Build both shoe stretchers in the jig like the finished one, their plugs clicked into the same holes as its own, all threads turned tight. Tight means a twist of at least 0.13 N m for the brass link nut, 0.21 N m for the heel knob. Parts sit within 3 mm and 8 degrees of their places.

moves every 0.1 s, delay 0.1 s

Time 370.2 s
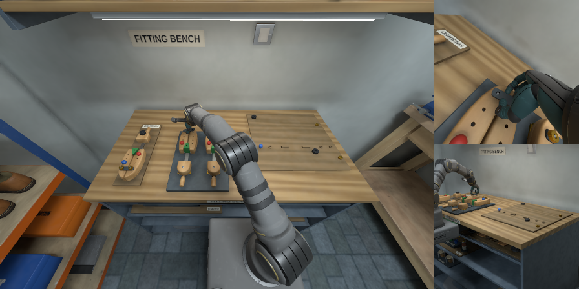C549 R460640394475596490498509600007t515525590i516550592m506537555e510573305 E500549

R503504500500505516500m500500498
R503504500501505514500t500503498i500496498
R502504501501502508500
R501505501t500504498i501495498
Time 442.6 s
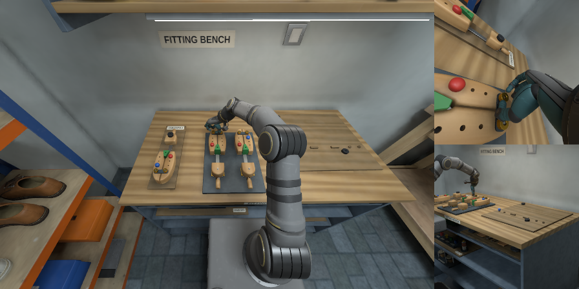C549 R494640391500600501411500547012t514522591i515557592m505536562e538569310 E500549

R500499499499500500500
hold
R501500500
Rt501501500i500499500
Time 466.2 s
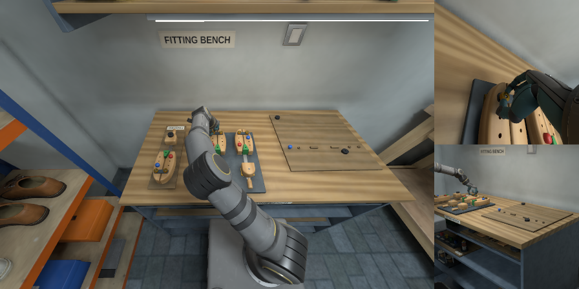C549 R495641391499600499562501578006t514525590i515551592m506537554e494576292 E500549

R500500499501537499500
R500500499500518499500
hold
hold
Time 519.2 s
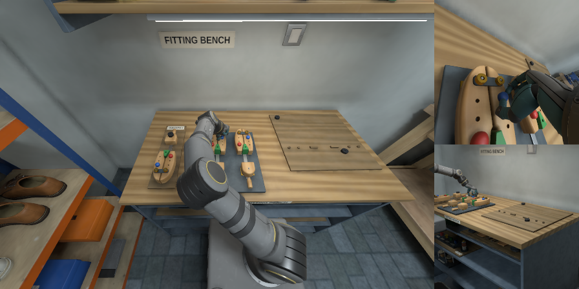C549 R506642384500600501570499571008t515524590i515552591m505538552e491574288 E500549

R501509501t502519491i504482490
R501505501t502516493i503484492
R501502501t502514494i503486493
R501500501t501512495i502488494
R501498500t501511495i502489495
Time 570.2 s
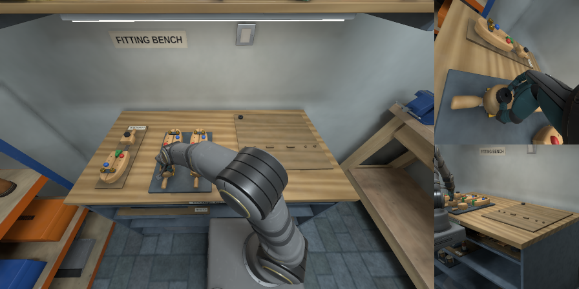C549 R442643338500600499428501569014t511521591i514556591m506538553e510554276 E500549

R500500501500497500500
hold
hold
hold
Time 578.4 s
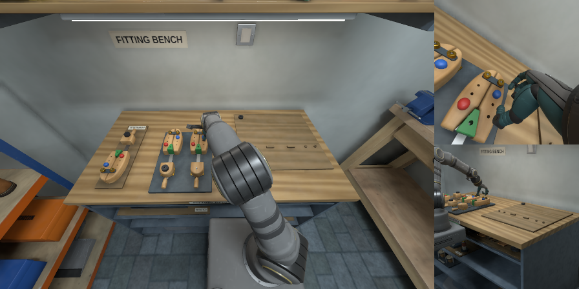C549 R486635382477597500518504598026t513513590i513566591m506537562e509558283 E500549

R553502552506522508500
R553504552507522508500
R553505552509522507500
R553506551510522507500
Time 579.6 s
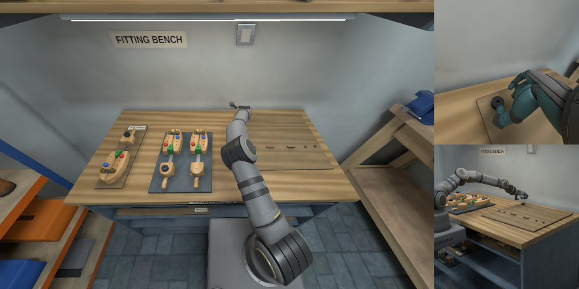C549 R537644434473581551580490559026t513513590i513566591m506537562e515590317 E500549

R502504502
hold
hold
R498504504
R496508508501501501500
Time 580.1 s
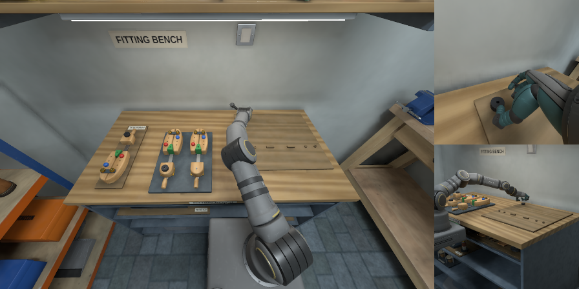C549 R538645435473581552581489558026t513513590i513566591m506537562e516593319 E500549

R496515509
R497517507
R499516504
R500511502
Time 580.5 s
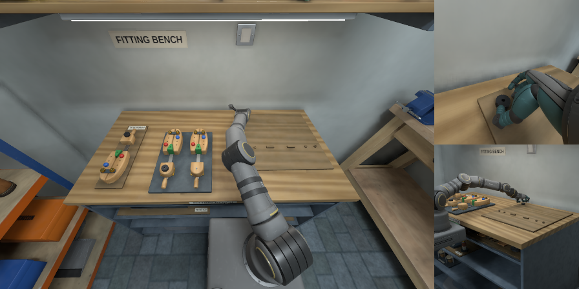C549 R537650438473580553581489557026t513513590i513566591m506537562e516599321 E500549

R501506500
hold
hold
Rm499500501
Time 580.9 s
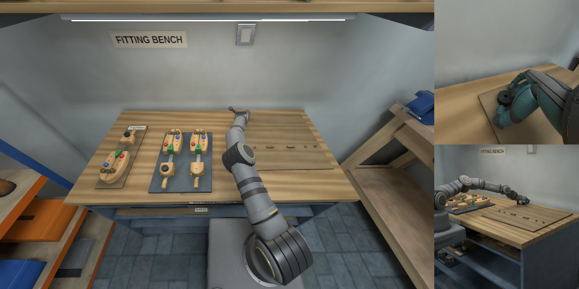C549 R537653438473580553581489557026t513513590i513566591m506537562e517601321 E500549

hold
hold
Rm500500501
R500501500
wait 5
R500502501t500505500i500495500
hold
Ri500495500
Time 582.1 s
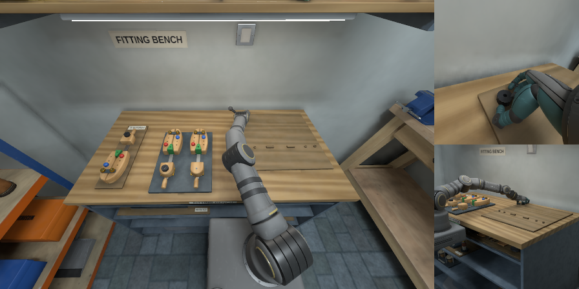C549 R536653438473580553581489557025t513513590i513565591m505536563e517601321 E500549

Ri501495500
R501499500i501495500
R501496500t500502500i501495500
R500490499499499500500t500503500i500495500
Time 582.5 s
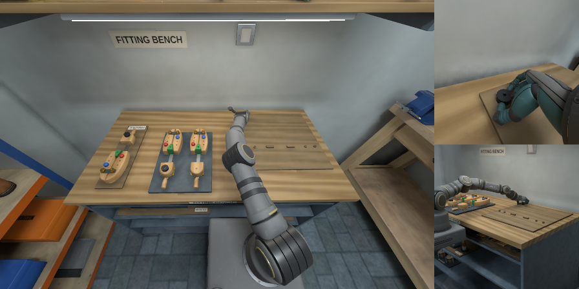C549 R536653438473580553581489557018t514517590i514558591m505536563e517601321 E500549

R498484497498497500500i500497500
R493478491495492500500t500501499i500498499m500500499
R486475482492487500500t500504499i501496498m500500497
R475474471487478501500t500505498i501495497e509451485
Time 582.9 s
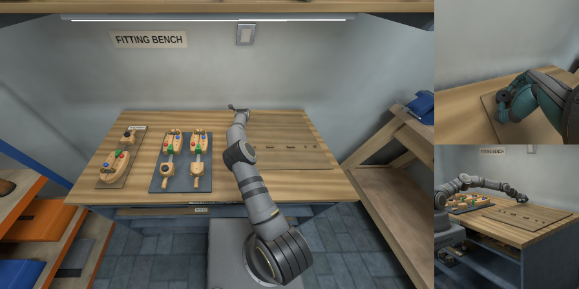C549 R535649437471582550579491560015t514518591i514556592m505536563e517596320 E500549

R464475462484471502500m500500497e515450482
R457478456482465503500i501494498m500500497e520455482
R455481452483463505500e521464483
R454484450484462507500m500500497e519473486
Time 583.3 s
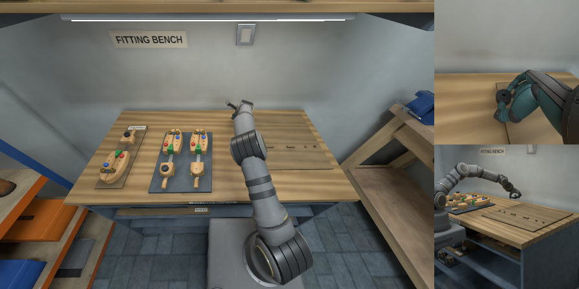C549 R523640424458588523556505583014t514520591i514557591m505537559e522579314 E500549

R453487449485462508500
R451490448487461509500
R450492447489461511500m500500498
R450494447491462512500
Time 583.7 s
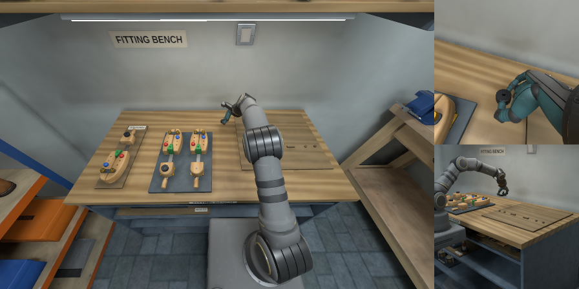C549 R505635404449585485511524596014t514520591i514557592m505537556e527570310 E500549

R451495447493462513500
R450496446496462514500m500501498
R450497446498462514500
R449498445501462514500
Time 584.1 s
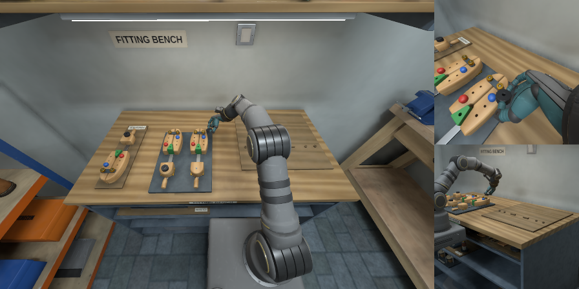C549 R487633384452574454462530587014t514520591i514557592m505537554e529568309 E500549

R449500446503462514500
R449500446505462515500
R450500447507462514500
R451501447510463513500
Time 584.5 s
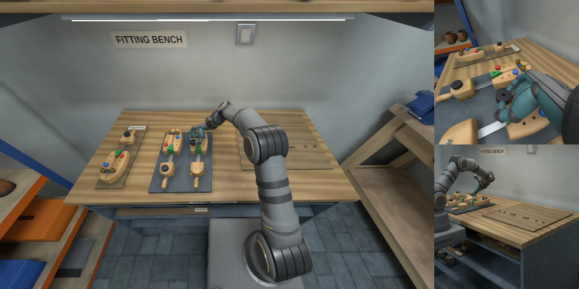C549 R468632363466570436421517560015t514520591i514557592m505538553e527569309 E500549

R453502449512464513500
R459503454513468511500e479505498
R466505461512473509500
R476506472509481507500
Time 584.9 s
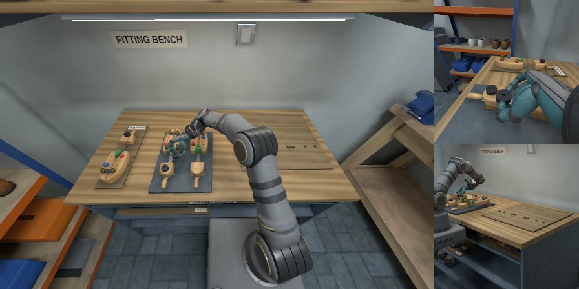C549 R452633345485575436402497519015t514520591i514557592m505538553e521572309 E500549

R485506482506488505500
R494504492503494502500
hold
hold
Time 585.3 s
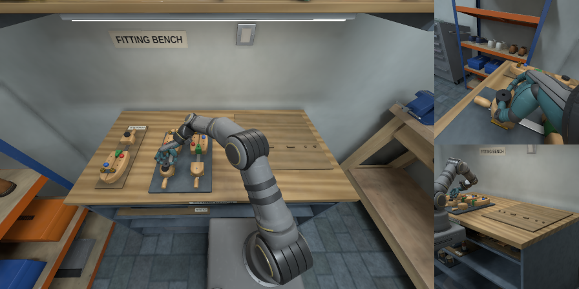C549 R445636337492580441401489499015t514520591i514557592m505538553e517573309 E500549

hold
hold
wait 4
B500496500
B500484500
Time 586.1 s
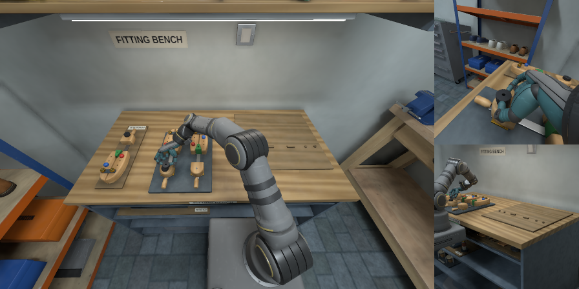C549 R445636337492580441401490499015t514520591i514557592m505538553e517573309 E500549

R502498500 B500468500
B500454500
B500446500
B499446500
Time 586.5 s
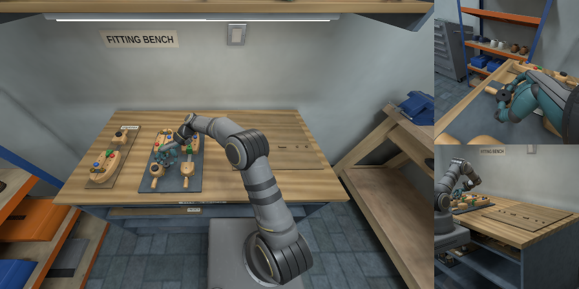C549 R445636337492580441401490499015t514520591i514557592m505538553e515573309 E500549

B499454500
R499500500 B500467500
B500483500
hold
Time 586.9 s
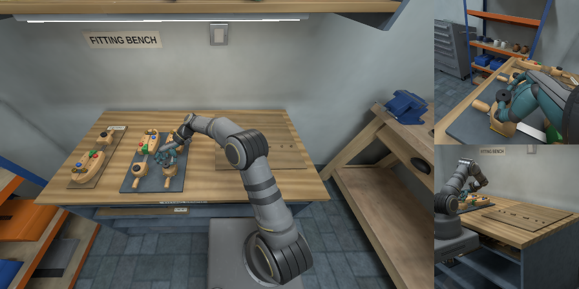C549 R444636337492580441401489499015t514520591i514557592m505538553e515573309 E500549

hold
hold
hold
hold
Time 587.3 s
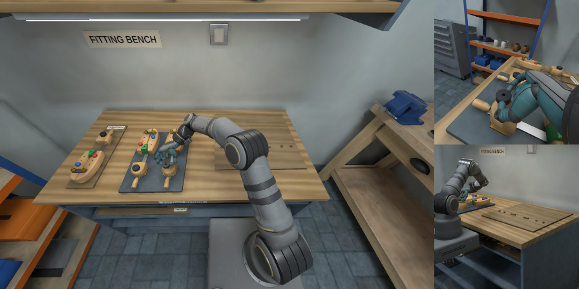C549 R445636337492580441401490499015t514520591i514557592m505538553e517573309 E500549

hold
R500503501t498504498
R499507501
R498510501
R498510501
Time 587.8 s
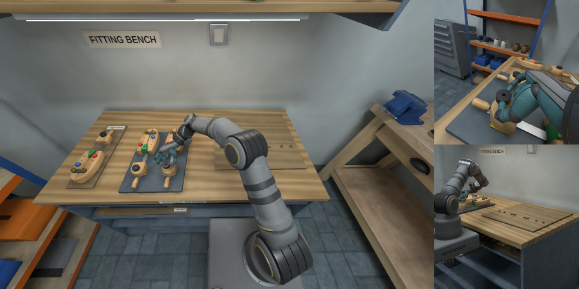C549 R444637337492580441401490499015t513520591i514557592m505538553e517574309 E500549

R499507501
R500505500
R501503500
R501504500
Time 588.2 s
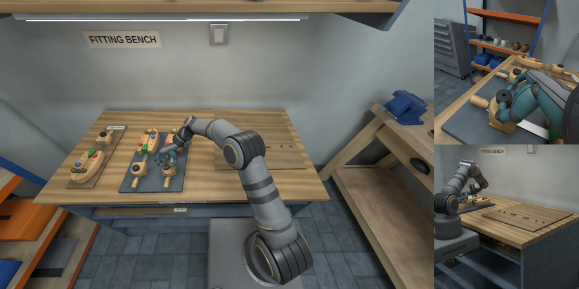C549 R444640338492580441401490499015t513520591i514557592m505538553e516576310 E500549

R501505500
R501506499
hold
R500502499
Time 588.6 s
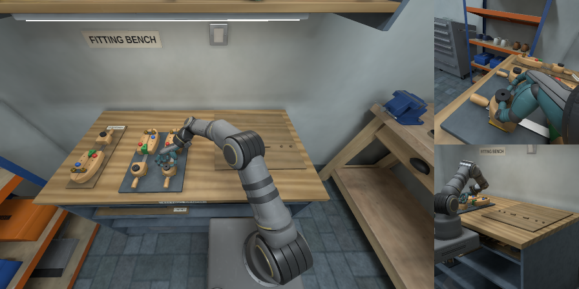C549 R444641338492580441401490499014t513520591i514556592m505538553e516576311 E500549

hold
hold
R501499500
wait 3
R500500499t500502499i501496499
Rt500501500i500499500
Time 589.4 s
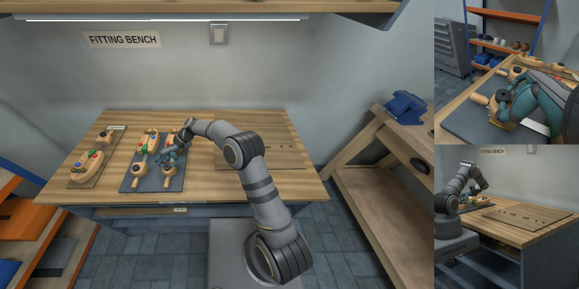C549 R444642338492580441401490499014t513520591i515556592m505538553e516576311 E500549

R500501498t500499500i500501500
Rt500498500i500502500
Rt500497500i500502500
Rt499497500i499503500
Rt499493500i499507500m500499503
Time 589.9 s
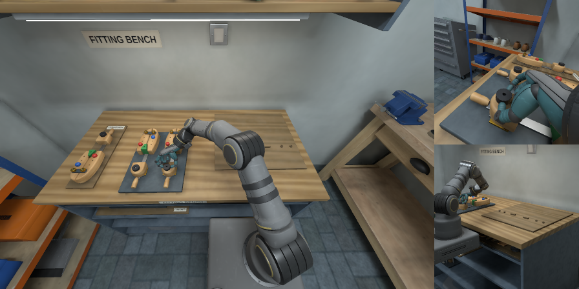C549 R444642337492580441401490499018t513518591i514559592m505538553e516576311 E500549

Rm500499506
Rt500494499m500499506
Rm500500505
Rm500500504
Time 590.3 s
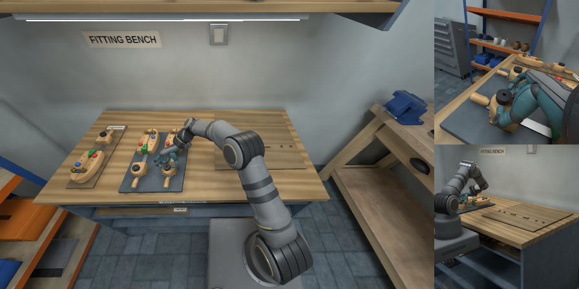C549 R444642337492580441401490499026t513512590i513565592m505536559e516576311 E500549

R501499500t501499500
R501498500
R501497500501498501500
R500496500502496501500t501503500
R500497500504494502500
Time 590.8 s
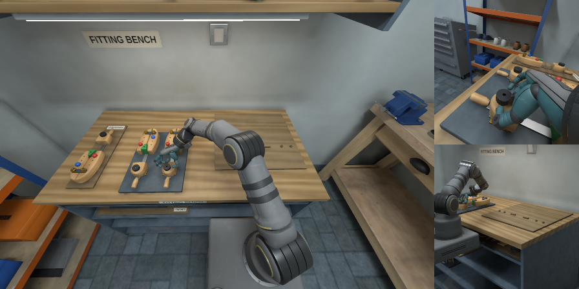C549 R444642337492580441401490499027t514511591i513565592m505536562e516576311 E500549

R500498500505491503500t500503500
R501499500508486504500t499501500
R500499499512480505500
R500499498516473507500
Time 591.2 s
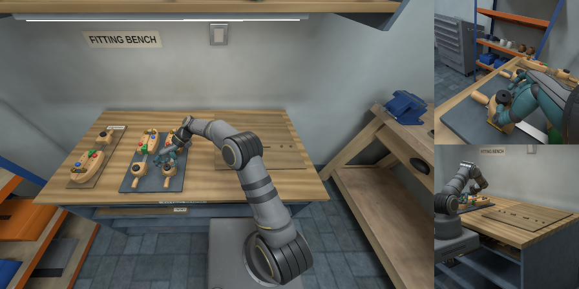C549 R444641338496584446402487487024t514514591i513565592m505536562e515578311 E500549

R500498497518468508500
R501499497519465509500
R501499497520465509500
R501499498520465509500
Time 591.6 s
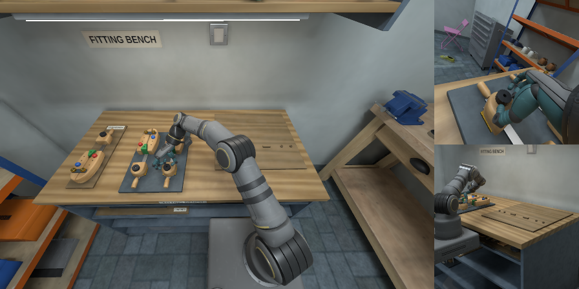C549 R444641337504594465415485449024t514514591i513565592m505536562e511582311 E500549

R501498498519467509500
R501499498516471507500
R502499498513477506500
R502499499509484504500
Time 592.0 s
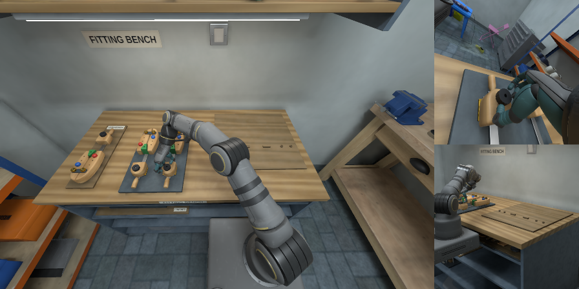C549 R444641337503600491446494416024t514514591i513565592m505536562e507582310 E500549

R502500499506491503500
R501502500503496501500
R501503500
hold
